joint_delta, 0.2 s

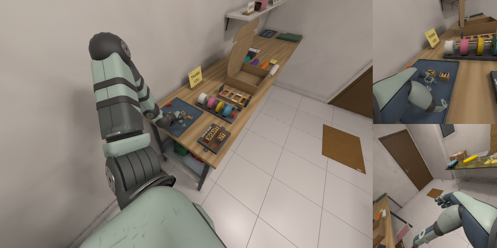R joints 158 69 68 141 73 14 68, 459 -225 386, 68 66 -33, 61 -75 -24, 81, tips 13 -10 103, 18 89 104, 3 90 105, -11 90 102. L joints 154 47 -39 135 -19 43 0, 390 416 63, 45 -30 -84, -52 -85 2, 25, tips 12 -13 104, 13 -66 105, 5 -37 62, -8 -34 55. Torso joints 694. Base. Head 49 51. Camera 101 58 621, 40 47 -78, 76 -65 0

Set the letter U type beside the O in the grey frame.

R500499500500500500501500 L489500343413287323354501t500500500i500500500m500500500r500500500 B500500500
